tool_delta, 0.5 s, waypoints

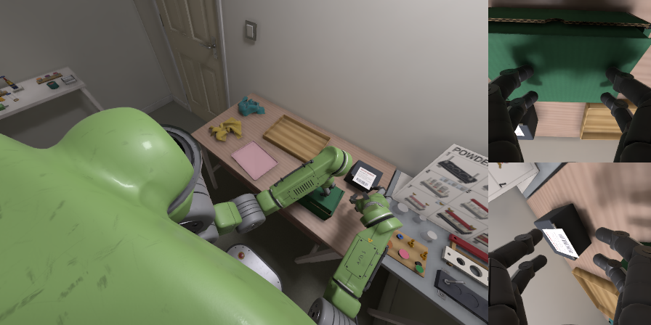R 519 647 264, 51 64 58, -71 69 -13, 61, tips 19 -39 147, 18 38 147, -18 39 147, -18 -39 146. L 304 644 321, 16 97 19, -77 0 64, 84, tips 18 50 147, 18 -50 147, -18 -49 147, -18 50 147. Base. Camera 761, 0 83 56, 100 0 0

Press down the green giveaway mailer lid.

R473503516509498458501t500500499i500500500m500500500r500500500 L505501511500500500500t500500500i500500500m500500500r500500500 B500500500
